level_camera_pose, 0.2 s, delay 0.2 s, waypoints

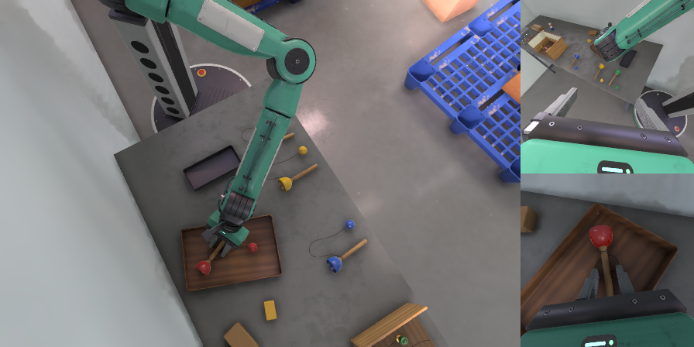R -121 1009 76, -33 82 -47, -81 0 58, 34. L 193 575 693, -28 68 -68, -77 27 58, 110. Camera 1031, 0 96 29, 100 0 0
R470752269467582453419500558034 L548644423472568432423527558110

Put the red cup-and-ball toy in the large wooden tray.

R475730277467582453419501558100 L548644423473568432423527558110
